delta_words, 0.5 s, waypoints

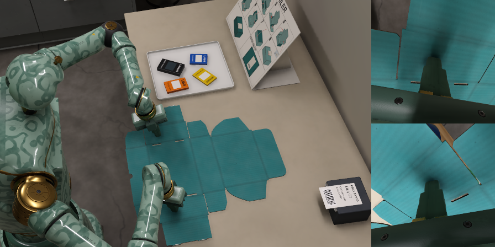R -63 1467 814, 22 97 6, -93 19 32, 0. L -127 1467 1115, 22 97 5, 95 -23 20, 0. Base. Camera 1483, -1 79 62, 100 2 0

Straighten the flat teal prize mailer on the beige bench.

R right 2 up 22 away 17 tipaway 2 cw 6 tipleft 4 L left 12 up 31 near 20 tipleft 1 open 36 B500501500
